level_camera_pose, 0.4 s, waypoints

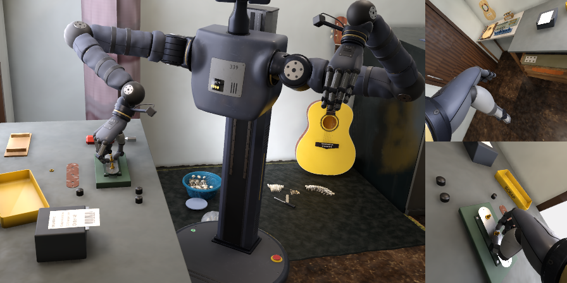R -269 703 1411, 0 100 1, -64 1 -77, 7, tips 18 31 106, 18 62 108, 7 44 68, -10 41 60, -22 40 54. L 325 394 1216, 0 100 0, 45 0 89, 96, tips 15 12 123, 21 -106 124, 4 -106 125, -13 -107 122, -28 -104 102. Camera 740, 2 40 92, 100 -6 0
R433676603500600501436501423007t500500500i500500500m500500500r500500500l500500500 L581598554500600500545500589096t500500500i500500500m500500500r500500500l500500500

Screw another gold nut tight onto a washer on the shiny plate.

R433676603500600500505500400007i499500500m500499505r500500505l500499504
